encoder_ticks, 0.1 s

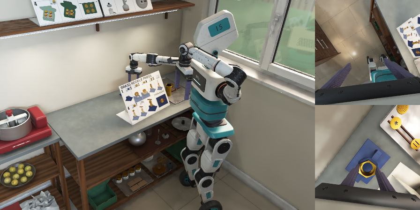R joints 94 18 111 66 -103 -72 44, 400 -633 93, 0 1 -100, -81 59 0, 59. L joints 151 38 -111 104 139 -99 61, 333 168 452, 0 0 -100, 0 -100 0, 128. Torso joints 403. Base. Camera 956 1436 1222, -30 -80 -52, -94 33 5
3118,2252,3305,2804,880,1227,2554,59,3767,2482,790,3230,3635,919,2743,128,403,0,0,2048

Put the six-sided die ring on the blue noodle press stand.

3123,2250,3301,2808,878,1223,2553,49,3768,2483,790,3231,3635,919,2743,128,403,0,0,2048
